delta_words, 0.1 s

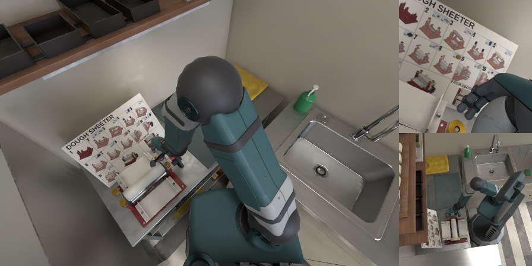R -188 722 335, -18 98 -12, -54 1 84, 36, tips 15 21 124, 24 72 126, 6 72 125. Base. Camera 917, 0 85 53, 100 0 0

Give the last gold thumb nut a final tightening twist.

R right 1 up 16 tipaway 0 close 1t500500500i500500500m501500501 B500500500
